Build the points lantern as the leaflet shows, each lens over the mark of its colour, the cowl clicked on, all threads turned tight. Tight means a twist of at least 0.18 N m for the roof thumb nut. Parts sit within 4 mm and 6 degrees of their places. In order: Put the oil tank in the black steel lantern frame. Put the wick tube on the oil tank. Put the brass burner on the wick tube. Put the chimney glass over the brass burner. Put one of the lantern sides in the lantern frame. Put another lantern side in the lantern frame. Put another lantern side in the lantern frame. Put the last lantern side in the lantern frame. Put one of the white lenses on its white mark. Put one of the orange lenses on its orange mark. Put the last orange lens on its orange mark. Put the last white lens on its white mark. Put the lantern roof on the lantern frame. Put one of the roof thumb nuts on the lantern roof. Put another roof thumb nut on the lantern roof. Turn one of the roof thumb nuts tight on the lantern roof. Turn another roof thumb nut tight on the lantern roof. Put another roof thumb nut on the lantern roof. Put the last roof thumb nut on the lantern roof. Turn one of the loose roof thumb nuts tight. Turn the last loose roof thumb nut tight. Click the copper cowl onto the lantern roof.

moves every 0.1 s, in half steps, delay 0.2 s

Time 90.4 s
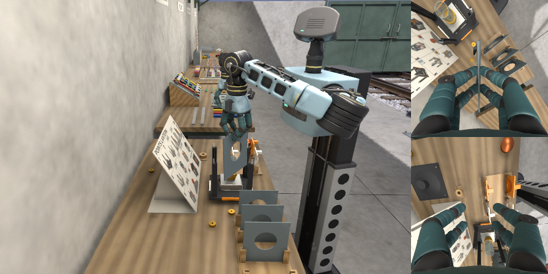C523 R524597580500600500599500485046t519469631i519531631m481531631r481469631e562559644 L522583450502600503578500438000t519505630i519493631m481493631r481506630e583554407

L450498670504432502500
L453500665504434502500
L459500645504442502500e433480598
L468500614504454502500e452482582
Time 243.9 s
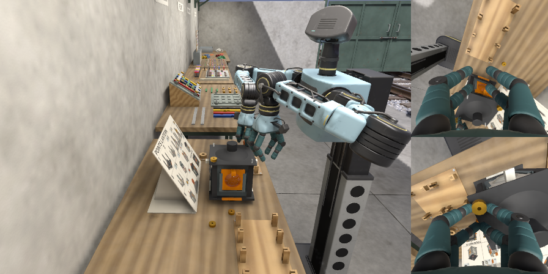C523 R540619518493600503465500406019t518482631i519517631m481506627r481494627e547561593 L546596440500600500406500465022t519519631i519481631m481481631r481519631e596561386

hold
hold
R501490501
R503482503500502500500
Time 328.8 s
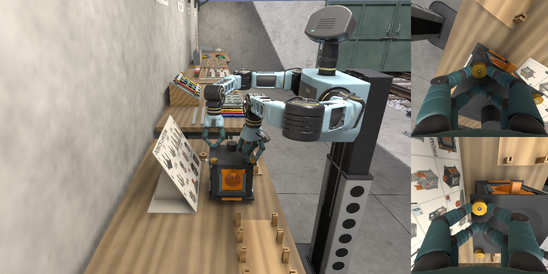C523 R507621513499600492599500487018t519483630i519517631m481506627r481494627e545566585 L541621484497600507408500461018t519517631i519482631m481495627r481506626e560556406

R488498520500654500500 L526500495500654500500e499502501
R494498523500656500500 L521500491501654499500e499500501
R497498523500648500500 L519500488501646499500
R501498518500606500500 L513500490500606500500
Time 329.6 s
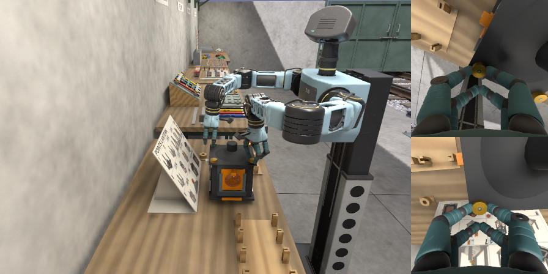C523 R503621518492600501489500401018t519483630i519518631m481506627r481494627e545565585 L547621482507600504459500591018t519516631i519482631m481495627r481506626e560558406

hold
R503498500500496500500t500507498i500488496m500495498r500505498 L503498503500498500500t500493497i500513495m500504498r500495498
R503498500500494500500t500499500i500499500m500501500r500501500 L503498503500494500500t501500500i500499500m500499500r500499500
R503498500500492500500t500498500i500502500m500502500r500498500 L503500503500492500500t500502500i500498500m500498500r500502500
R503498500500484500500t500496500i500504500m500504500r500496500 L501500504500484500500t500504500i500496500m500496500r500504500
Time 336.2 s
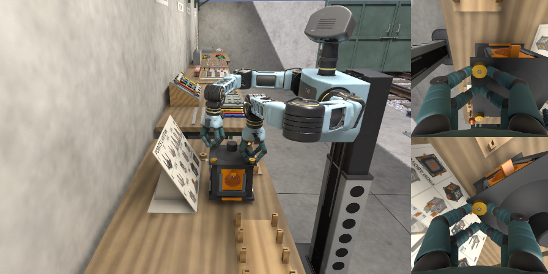C523 R504622514495600494578500437018t518483630i519517631m481506627r481494627e545565585 L544621484501600508401500514018t519517630i519483631m481494627r481506627e560557406

R497498523500646500500 L520500486500644500500e499504501
R500498517500606500500 L514498489500604500500
R503498511 L509498495500558500500
R503498506501522501500
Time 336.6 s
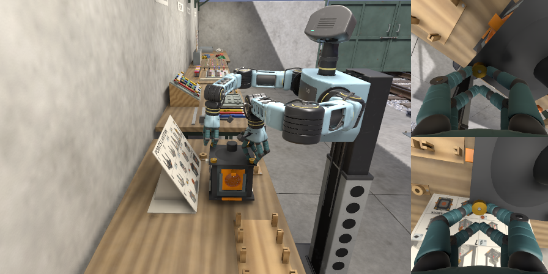C523 R503622517492600500503500400018t518483630i519517631m481506627r481494627e545564585 L547621482507600505446500584018t519517630i519483631m481494627r481506627e560558406

Rt500511496i499481492m500494497r500506497
Rt500506498i499488496m500501501r500499501 Li499523490
Rt500508497i499485494m500498499r500502499 Li499523490
Rt500509496i499483493m500496498r500505498 Li499523490
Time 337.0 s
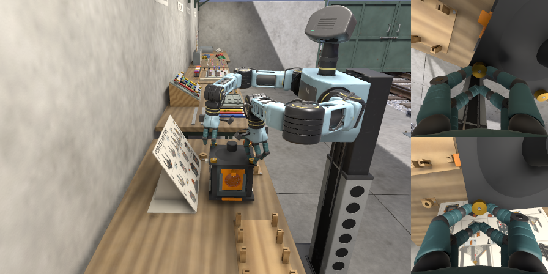C523 R503622518491600502487501401019t518483630i519517631m481506627r481494627e545564585 L548621482508600503460500592018t519517630i519483631m481494627r481506627e560558406

R503500503500498500500t500505498i500491497m500497499r500503499 L503498500500498500500t500493498i499512496m500505498r500495498
R503500500500496500500t500500501i500499500m500499500r500501500 L503498500500494500500t500501500i500499500m500501500r500501500
R503498500500492500500t500498500i500502500m500502500r500498500 L503498503500492500500t500502500i500498500m500498500r500502500
R503500500500490500500t500496500i500504500m500504500r500496500 L503500503500490500500t500503500i500496500m500496500r500504500
R503498497500466500500m500504500r500496500 L500500506500466500500t500503500i500496500m500496500
R504498490500422500500 L496498510500424500500
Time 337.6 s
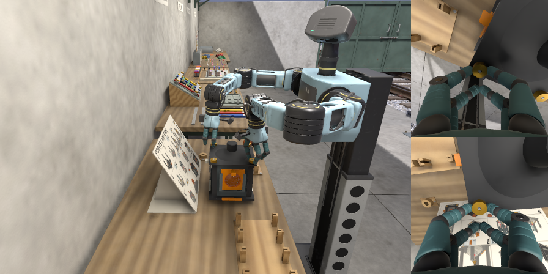C523 R503621518491600502489501401022t518481631i519519631m481507627r481493628e545564584 L548621482508600504458500591022t519519631i519481631m481493627r481508627e560558406

R507498485500382500500t500501500i500502500 L488496514499382501500t500501500i500499500m500493502r500507502e499494501
R510498482500358500500t500501500m500507502r500493502 L484498515499358501500m500491503r500509503e497490506
R514498483500350500500t500500501m500509503r500491503 L481498512500350500500m500490503r500510503e498492504
R517498486500348500500t500499501m500509503r500491503 L481500507500348500500e501492499
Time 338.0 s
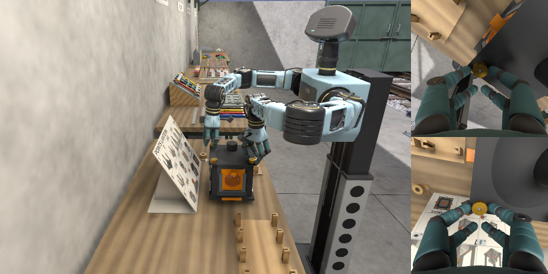C523 R503621516492600499524501403028t518478630i519522631m481511628r481489628e545564585 L547621483506600506430500571028t519522631i519478631m481489628r481511627e560558406

R520498489500348500500m500507502r500494502 L480498502500348500500m500495501r500505501
R523498492500348500500t500499500r500496501 L480498497500348500500m500497501r500503501
R526498498500346500500 L482498493500348500500
R525500503500346500500 L483498488500348500500e500496500
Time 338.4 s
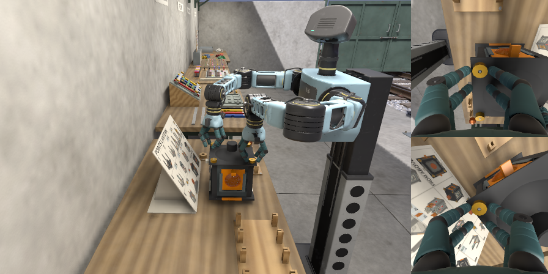C523 R505621514496600493589500455028t518478631i519523631m481520630r481480631e545565585 L543621484499600508400500493028t519522631i519478631m481480630r481520630e560557406

R522500509500346500500r500499500 L488500484500348500500t500501500e500492503
R521500513499348499500 L490500481499348501500e498488504
R518498516500348500500 L498500480500348500500
R515498519500348500500 L500498480500348500500
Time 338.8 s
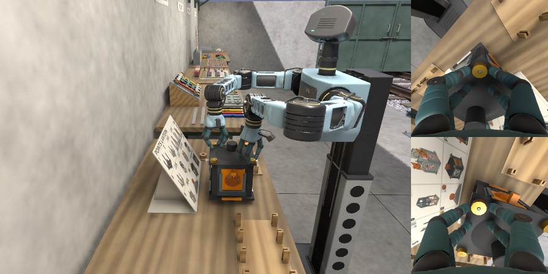C523 R509621513503600493592500540029t518477631i519523631m481522631r481478631e545566585 L540621482493600505441500419028t519522631i519478631m481478631r481522631e560556406

R511498523500346500500 L505498479500348500500
R507498524500346500500 L509498480500348500500e498494504
R501500524500346500500 L514498483499348499500
R497500523500348500500 L519498485499348499500
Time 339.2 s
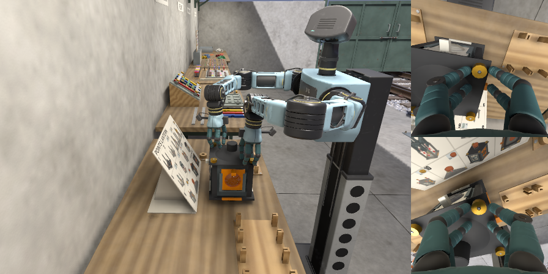C523 R512621516508600498529500596029t518477631i519523631m481522631r481478631e545566585 L539621479492600499524501403029t519523631i519478631m481478631r481522631e561555406

R492500521500348500500 L523500489499348499500
R487498518500348500500 L523500492499348501500e499500501
R484498515500346500500 L524500499499348501500e499492501
R481498510500346500500 L525498503499348501500
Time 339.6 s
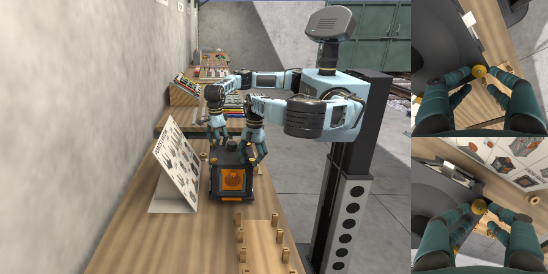C523 R511621520507600504445500583029t518477631i519523631m481522631r481478631e545566585 L542621476497600493590500456029t519523631i519478631m481478631r481522631e560555406

R481500507500348500500 L524498508500348500500
R482500501500348500500 L521498513500346500500
R480500497500348500500 L518500516500346500500e500496500
R483500491500346500500 L514502520499348499500
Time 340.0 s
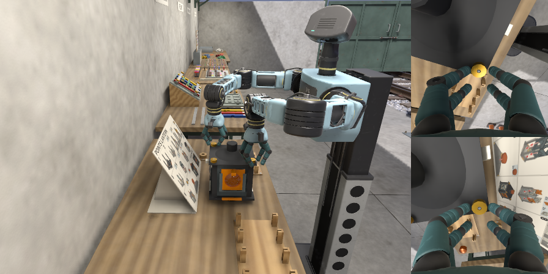C523 R508621522501600508401500511029t518477631i519523631m481522631r481478631e545565585 L545621476503600493592500540029t519523631i519478631m481478631r481522631e560554406

R486500491500372500500 L511502517499374499500
R492500494501420501500 L507500513500420500500
hold
hold
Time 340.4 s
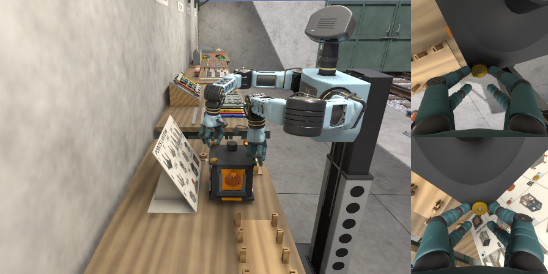C523 R504622521495600506426501432029t518477631i519523631m481522631r481478631e545565584 L548621478508600497531500595029t519523631i519478631m481478631r481522631e560554407

R503498500500498500500
hold
hold
hold
R503500503499502501500t500506500i500494500m500495500r500506500 L501498501500502500500t500495500i500506500m500506500r500495500
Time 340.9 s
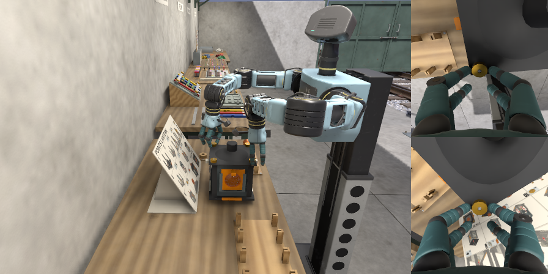C523 R504621520494600506438501422029t518477631i519522631m481522631r481478631e545565584 L548621479508600499515500599029t519523631i519478631m481478631r481522631e560554406

R503500503499504501500t500504499i500496499m500497499r500503499 L500498500500506500500t500489500i500511500m500511500r500489500
R503500503499508501500t500511496i500483494m500483494r500517494 L500498500500508500500t500496500i500503500m500503500r500497500
R506498503500516500500t501500500i500501500m500496500r500504500 L500498500500516500500t500495498i500512496m500511496r500489496
R508498506500546500500t500499501 L499500496500548500500t500485492i500527486m500523487r500477488
R514498509500582500500i500501501m500501503r500499503 L496500490500586500500t500475486i500539474m500535476r500466477
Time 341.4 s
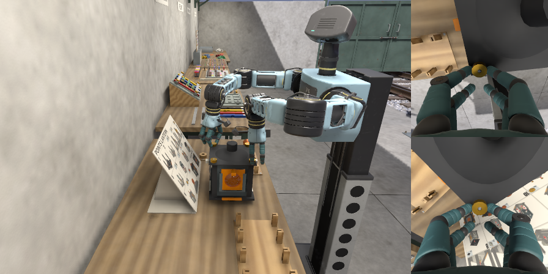C523 R504622520493600505436500423021t518482630i519519630m481513629r481487629e545565585 L548621479508600499518500598022t519519631i519481632m481484631r481516631e560554406

R518500510500614500500m500498501r500502501 L492498486500618500500i500538476m500526482r500474482e499498501
R521500510499632501500t500510496i500485495m500487495r500513495 L489498486500636500500t500474487i500539475m500526483r500474483e500494500
R523500506500640500500t500521491i500469485m500473485r500527485 L485498490499644501500r500475483
R523500503500642500500t500528485i500459474m500466475r500534475 L482498493500648500500
